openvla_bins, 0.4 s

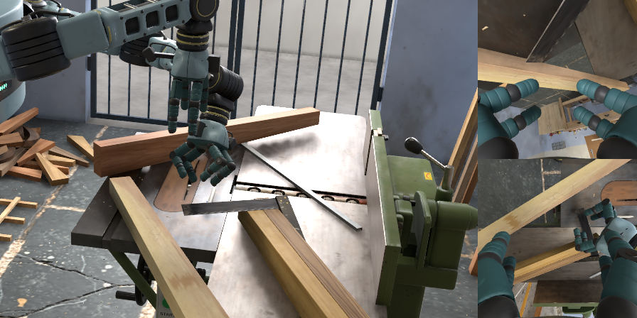R -96 -83 1514, -8 92 39, 11 -38 92, 112, tips 19 -66 131, 19 66 131, -19 66 131, -19 -66 131. L -87 52 1647, -24 96 -17, 81 10 -58, 38, tips 19 28 112, 19 -27 112, -19 -27 112, -19 27 112. Camera 818, 8 -92 -39

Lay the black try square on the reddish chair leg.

127 144 135 128 128 128 255 128 128 128 128 128 128 128 128 128 128 128 128 127 145 135 128 128 128 88 128 128 128 128 128 128 128 128 128 128 128 128
